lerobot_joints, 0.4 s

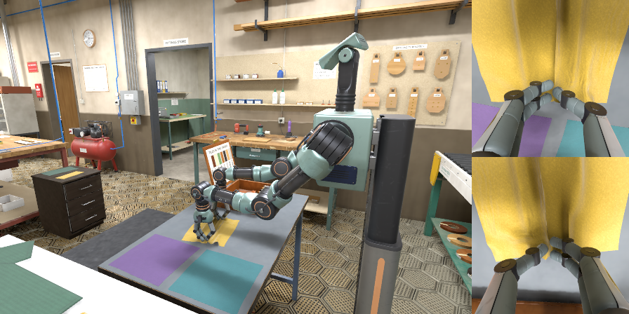R joints 44 -12 39 -4 -84 2, 620 -104 817, -1 7 -100, 99 12 0, 2, tips 0 -12 145, 12 7 146, -12 6 145. L joints 34 -13 57 -7 -90 15, 588 104 817, 2 -7 -100, -99 -14 -1, 0, tips 0 12 144, 12 -3 146, -12 -5 145. Torso joints 766. Base. Camera 0 1002 1458, 42 -88 -24, -90 -43 0
{"right_j1.pos": 44.5, "right_j2.pos": -11.7, "right_j3.pos": 39.4, "right_j4.pos": -4.5, "right_j5.pos": -84.0, "right_j6.pos": 1.7, "right_grip.pos": 2, "right_thumb_x.pos": 0.0, "right_thumb_y.pos": -12.3, "right_thumb_z.pos": 144.6, "right_index_x.pos": 11.5, "right_index_y.pos": 7.3, "right_index_z.pos": 146.1, "right_middle_x.pos": -11.5, "right_middle_y.pos": 6.2, "right_middle_z.pos": 145.3, "left_j1.pos": 33.6, "left_j2.pos": -13.2, "left_j3.pos": 57.5, "left_j4.pos": -7.3, "left_j5.pos": -90.2, "left_j6.pos": 15.1, "left_grip.pos": 0, "left_thumb_x.pos": 0.0, "left_thumb_y.pos": 11.9, "left_thumb_z.pos": 144.3, "left_index_x.pos": 11.5, "left_index_y.pos": -3.3, "left_index_z.pos": 146.2, "left_middle_x.pos": -11.5, "left_middle_y.pos": -4.5, "left_middle_z.pos": 145.3, "t1.pos": 765.9, "forward.pos": 0.0, "left.pos": 0.0, "turn_left.pos": 0.0}

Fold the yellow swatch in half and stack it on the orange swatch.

{"right_j1.pos": 48.2, "right_j2.pos": -11.4, "right_j3.pos": 33.1, "right_j4.pos": -3.7, "right_j5.pos": -81.4, "right_j6.pos": 2.1, "right_grip.pos": 16, "right_thumb_x.pos": 0.0, "right_thumb_y.pos": -19.3, "right_thumb_z.pos": 145.6, "right_index_x.pos": 11.5, "right_index_y.pos": 18.4, "right_index_z.pos": 146.5, "right_middle_x.pos": -11.5, "right_middle_y.pos": 18.1, "right_middle_z.pos": 146.0, "left_j1.pos": 35.4, "left_j2.pos": -12.7, "left_j3.pos": 54.9, "left_j4.pos": -6.6, "left_j5.pos": -89.4, "left_j6.pos": 15.2, "left_grip.pos": 12, "left_thumb_x.pos": 0.0, "left_thumb_y.pos": 16.9, "left_thumb_z.pos": 145.3, "left_index_x.pos": 11.5, "left_index_y.pos": -15.3, "left_index_z.pos": 146.2, "left_middle_x.pos": -11.5, "left_middle_y.pos": -15.5, "left_middle_z.pos": 146.3, "t1.pos": 766.0, "forward.pos": 0.1, "left.pos": 0.0, "turn_left.pos": 0.0}
